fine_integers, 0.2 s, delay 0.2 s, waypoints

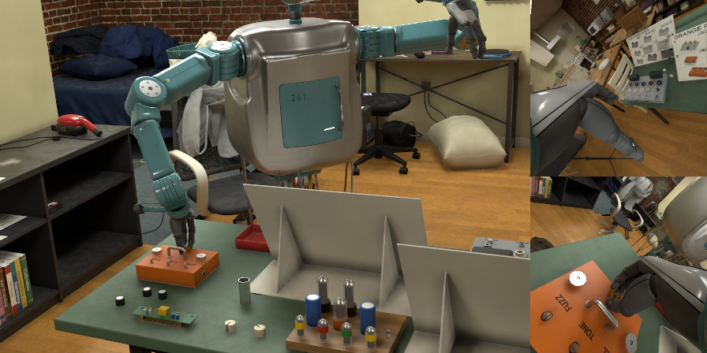R 299 -476 60, 1 0 -100, -81 59 0, 18, tips 18 31 124, 24 63 125, 7 64 125. L 415 315 493, 0 0 -100, -100 0 0, 96, tips 15 12 123, 21 -106 124, 4 -106 125. Base. Camera 1996 -953 807, -88 37 -31, 41 91 -6
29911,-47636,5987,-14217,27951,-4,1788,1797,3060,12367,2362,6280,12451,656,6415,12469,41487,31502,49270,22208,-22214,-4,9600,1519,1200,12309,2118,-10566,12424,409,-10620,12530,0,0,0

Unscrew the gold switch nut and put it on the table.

29885,-47536,5788,-17267,26235,43,302,1285,3971,12159,2312,6099,12415,634,6128,12322,41503,31490,49265,22216,-22211,-2,9600,1519,1200,12309,2118,-10566,12424,409,-10620,12530,11,18,9
